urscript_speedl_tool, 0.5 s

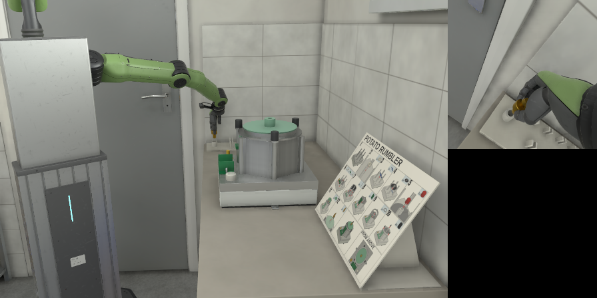R -56 509 1944, -1 100 9, -11 -9 99, 21, tips 16 27 124, 24 64 126, 6 64 126, -10 42 56. Base. Camera 1360, -1 30 95, 100 2 0

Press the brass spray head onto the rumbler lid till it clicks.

speedl(in_tool([-0.199, -0.004, -0.046, -0.45, -0.22, 0.80]), a=5)
rq_move(236)
set_thumb([0.000, 0.000, 0.000])
set_index([0.000, 0.000, 0.000])
set_middle([0.000, 0.000, 0.000])
set_ring([0.000, 0.000, 0.000])
set_base([0.000, 0.000, 0.000])
